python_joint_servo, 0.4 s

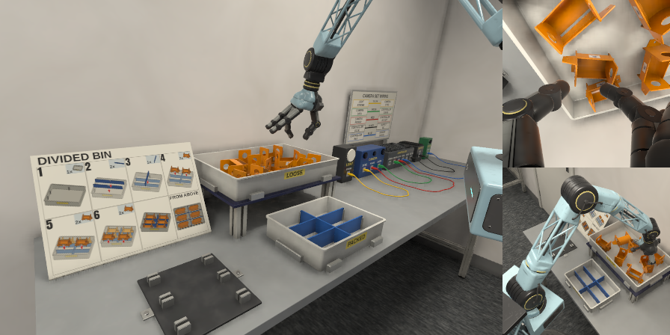R joints 13 33 -16 103 21 35 -94, 710 -296 276, 21 -4 -98, 61 79 9, 43, tips 0 -36 176, 30 125 157, 0 30 178, -30 121 160. Torso joints 602. Camera 233 717 454, 54 -79 -28, -82 -58 4
arm.servo_j([0.233, 0.574, -0.282, 1.801, 0.364, 0.606, -1.644])
arm.gripper.move(0.043)
arm.move_thumb(0.000, -0.036, 0.176)
arm.move_index(0.030, 0.125, 0.157)
arm.move_middle(0.000, 0.030, 0.178)
arm.move_ring(-0.030, 0.121, 0.160)
torso.move(0.602)

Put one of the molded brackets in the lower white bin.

arm.servo_j([0.260, 0.634, -0.290, 1.746, 0.412, 0.616, -1.660])
arm.gripper.move(0.033)
arm.move_thumb(0.000, -0.032, 0.176)
arm.move_index(0.030, 0.124, 0.157)
arm.move_middle(0.000, 0.026, 0.178)
arm.move_ring(-0.030, 0.125, 0.157)
